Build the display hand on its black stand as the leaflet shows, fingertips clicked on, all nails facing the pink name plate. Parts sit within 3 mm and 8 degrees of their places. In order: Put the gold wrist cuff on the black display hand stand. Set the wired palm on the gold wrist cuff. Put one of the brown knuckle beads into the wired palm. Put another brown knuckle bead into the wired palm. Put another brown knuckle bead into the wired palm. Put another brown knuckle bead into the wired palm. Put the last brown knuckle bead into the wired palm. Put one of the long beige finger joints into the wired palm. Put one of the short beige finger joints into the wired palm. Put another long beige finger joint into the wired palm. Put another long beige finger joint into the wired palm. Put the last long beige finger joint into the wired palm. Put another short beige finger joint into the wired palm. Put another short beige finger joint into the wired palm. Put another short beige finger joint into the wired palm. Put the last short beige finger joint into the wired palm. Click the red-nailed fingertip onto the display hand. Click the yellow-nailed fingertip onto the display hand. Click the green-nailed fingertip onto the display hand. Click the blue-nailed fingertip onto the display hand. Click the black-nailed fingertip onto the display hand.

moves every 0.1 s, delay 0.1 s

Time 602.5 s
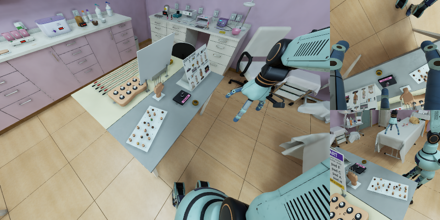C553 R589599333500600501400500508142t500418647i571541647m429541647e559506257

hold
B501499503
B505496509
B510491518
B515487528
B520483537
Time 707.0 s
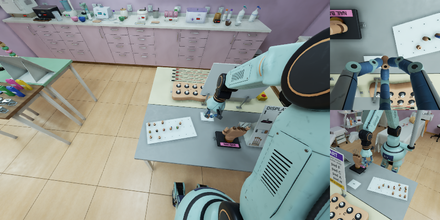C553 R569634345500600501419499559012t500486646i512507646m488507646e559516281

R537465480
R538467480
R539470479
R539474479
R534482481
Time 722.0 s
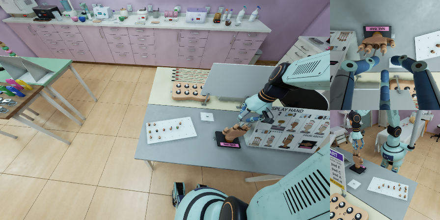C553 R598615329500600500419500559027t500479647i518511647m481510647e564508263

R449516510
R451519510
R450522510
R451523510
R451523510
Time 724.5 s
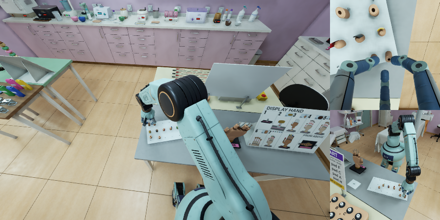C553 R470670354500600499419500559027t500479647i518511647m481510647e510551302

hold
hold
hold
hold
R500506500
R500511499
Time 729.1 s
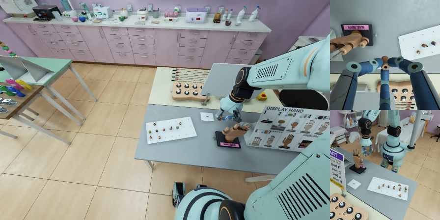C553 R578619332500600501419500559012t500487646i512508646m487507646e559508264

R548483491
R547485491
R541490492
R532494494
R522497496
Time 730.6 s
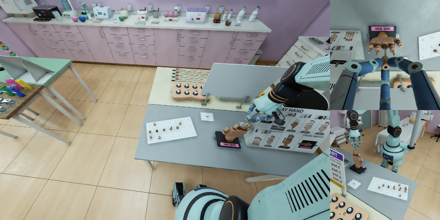C553 R608613326499600502419498558012t500487646i512507646m487508646e566508263

R500516500500500501500
R500519500
R500522500
R499524500
R500519500
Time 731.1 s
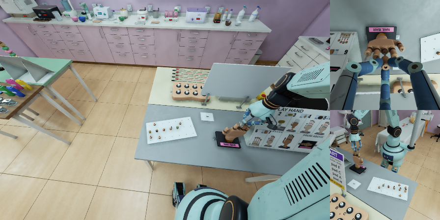C553 R608622326497600502419497558012t500487646i512507646m488508646e569510266

R500511500t500506498i491495495m509495496
R500505500t500502499i497498498m503498498
Rt500499500i501501500m499501500
Rt500497500i503502500m497502500
Rt500495500i504502500m496503500
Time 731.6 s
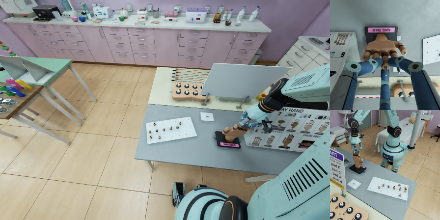C553 R608628327497600503419496558015t500485646i514508646m486508646e571512269

Ri503502500
Rm498501500
hold
Rt500499500
Ri501500500
hold
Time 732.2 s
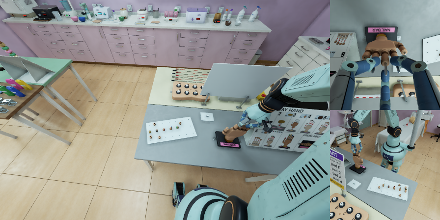C553 R608628326497600503419496558023t500481646i517510646m483510646e571512269

Rt500499500m499500500
hold
Rt500499500
R500495500
R500488500t500499500i501501500
R499478500
R497471501
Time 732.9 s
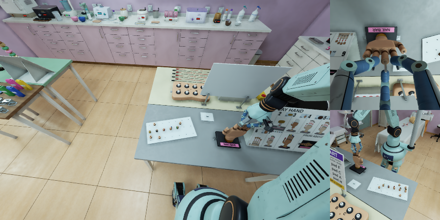C553 R608625326498600503419496558025t500479646i518510646m482510646e570511268

R490472504
R481480508
R471495512
R464510515
R460522516500500500500
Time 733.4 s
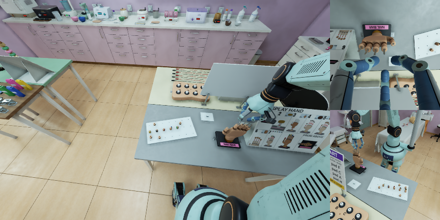C553 R600615330498600503419497558026t500479646i519511647m482510646e565508263

R460528516
R460531516500500500500
R461532515
R461532515500500500500
R461532516
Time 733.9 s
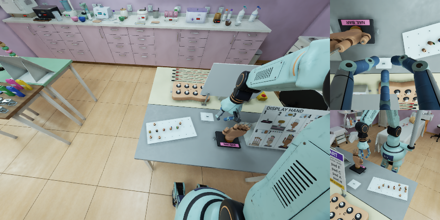C553 R578629338499600502419498559027t500479646i519511647m482510646e561512272

R461532516500500500500
R461533515
R462533515500500500500
R462532515
R461532515500500500500
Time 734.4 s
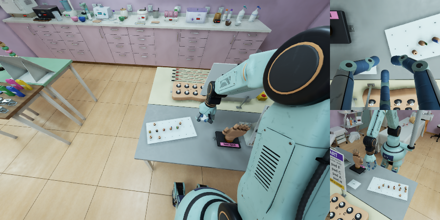C553 R557647346500600501419499559027t500479646i519511647m482510646e555521287

R462532515
R462532515
R465529514
R471524511
R477519509500500500500
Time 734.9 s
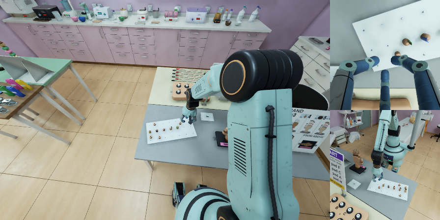C553 R536664354500600500419500559027t500479646i519511647m482510646e545534301

R485513506
R490509504
hold
R499501500
hold
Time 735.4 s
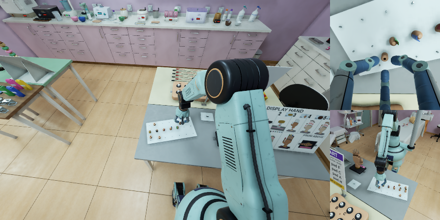C553 R528671357500600500419500559027t500479646i519511647m482510646e540540305

hold
R501503501
R501508501
R501513501
R500516501
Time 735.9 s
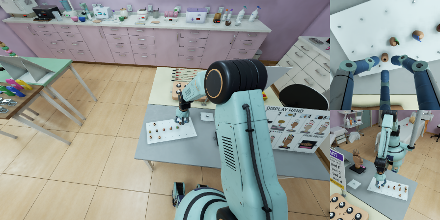C553 R528672358500600500419500559027t500479646i519511647m482510646e540541306

R500514500
R500509500
hold
R500501500
Rt500504500i496497500m503498500
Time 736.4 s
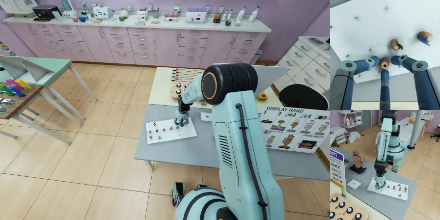C553 R528678358500600500419500559027t500479646i519511647m482510646e540545309

hold
R500501500t500504500i496497500
Rt500504501i495498500m503498501
Rt500504501i496498500m503498501
Rm504498500
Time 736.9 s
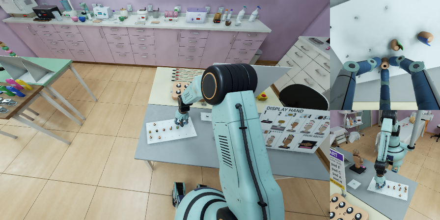C553 R528678358500600500419500559018t500483646i514508647m485509646e540545309

Rt500503498i495497497m504498497
Rt500506496i491495495m508495495
hold
Rt500507496i491494495m509495495
Rt500508496i489493494m510495495
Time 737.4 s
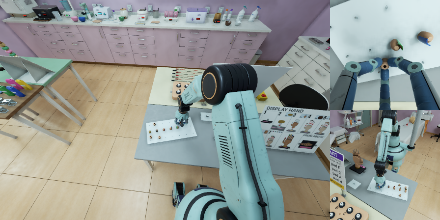C553 R528678358500600500419500559013t500485646i512507646m487507646e540545309

Rm510495494
hold
R500499500
R500495500
R502489499
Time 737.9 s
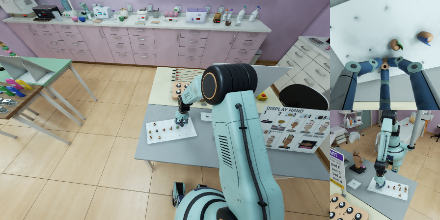C553 R528678358500600500419500559012t500486646i512507646m488507645e540545309

R507480497500499500500
R515473495500498500500
R526469491500497500500
R535469487500496500500
R539468486500495500500
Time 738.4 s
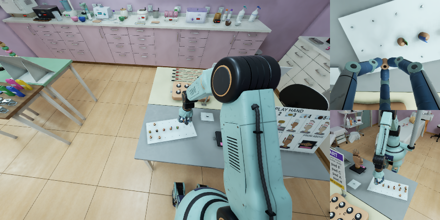C553 R535667355500600500418500557012t500486646i512507646m488507645e544536303

R540468486500494500500
R539469485499493500500
R539469485499493499500
R540468486499493499500
R540468486499493500500
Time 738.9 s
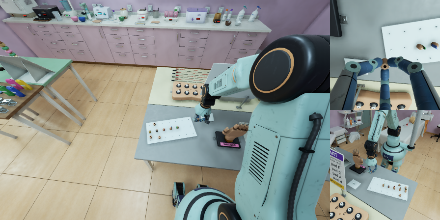C553 R557649347500600501412499547012t500486646i512507646m488507645e555522289

R540468486499492500500t500508496i489492493m509495496
R539469486500492499500
R539469486500492499500
R540468485499492500500
R540469486499493500500
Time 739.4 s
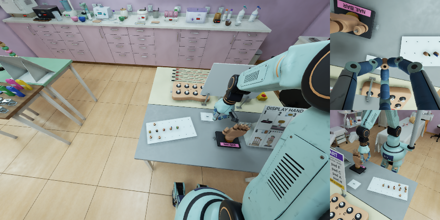C553 R576634340500600501406499535012t500486646i512507646m487507646e562513275

R540469486499493499500
R541469486500493499500
R541470486500493500500
R541473486499494500500
R540478486499494499500
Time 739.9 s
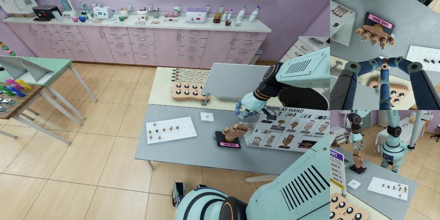C553 R601615332499600501402499520012t500486646i512507646m487507646e566509265

R536492487499495499500
R529506489500497499500
R518518494500498500500
R509524497500498500500
R504521499500498499500
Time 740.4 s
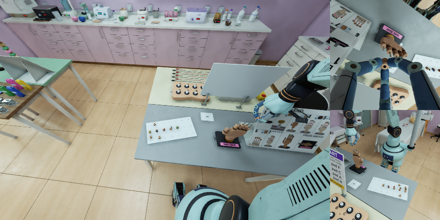C553 R618613326499600501401499512012t500486646i512507646m487507646e571510265

R501514499
R500506499
hold
hold
hold
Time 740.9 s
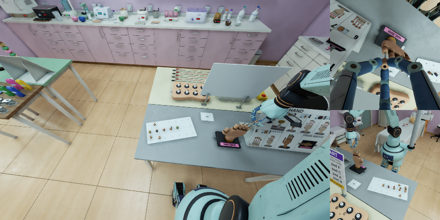C553 R619620325500600501401500510012t500486646i512507646m487507646e573511268

R499504501499500500500
R499508501
R500511500499500499500
R500512499
R500515500
R500517500
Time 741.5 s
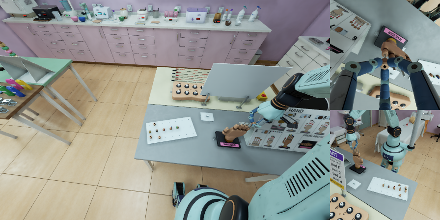C553 R619624325501600499401501510012t500486646i512507646m487507646e574513270

R500514500
R500510500t500506497i492494495m507496496
R500505500t500502499i497498499m502499499
R500502500t500499500i501501500m499501500
Rt500497500i503502500m497502500
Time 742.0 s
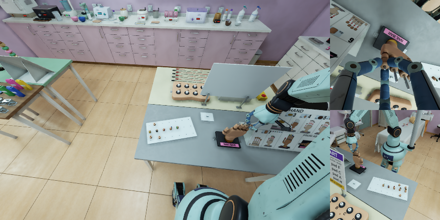C553 R619630325501600499401501510013t500485646i512507646m487507646e576515272

Rt500496500i504502500m496502500
Rm497502500
Rt500497500i503502500
Ri502502500m498501500
Ri502501500
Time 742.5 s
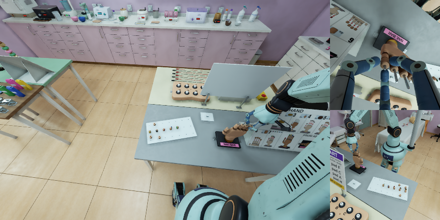C553 R619630325501600499401501510024t500480646i517510646m483510646e576515272

Rt500499500
Rm499501501
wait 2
R500495500
R499488500
R498478500500501500500
R494470501
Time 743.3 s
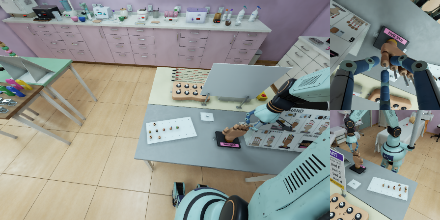C553 R619629325501600499401501510027t500479646i518510646m481511647e575514271

R481469501500503500500
R468475501500505500500
R457486501500506501500
R451496502500506501500
R448503503500507501500
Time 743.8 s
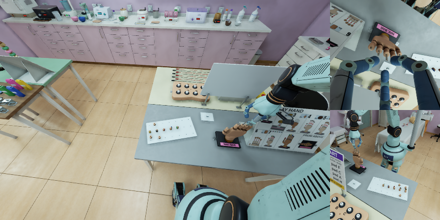C553 R606615326501600500402501517027t500479646i518510646m481511647e566508263

R448508502500508501500
R448513502500508500500
R450517502500509500500
R452520502500509501500
R453523501500509501500
